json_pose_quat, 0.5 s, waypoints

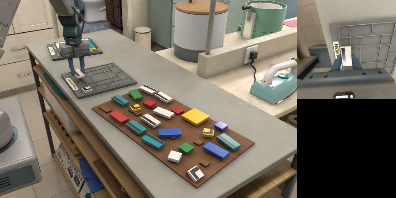R 417 368 57, 0 0 -100, 100 5 0, 31. Base. Camera 158 -732 561, 41 76 -51, 88 -48 0
{"arm": {"position": [0.417, 0.368, 0.057], "rotation": [0.000, -0.690, -0.723, 0.002], "gripper": 0.031}, "base": [0.000, 0.000, 0.000]}

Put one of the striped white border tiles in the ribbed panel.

{"arm": {"position": [0.415, 0.390, 0.045], "rotation": [-0.001, -0.695, -0.719, 0.001], "gripper": 0.000}}
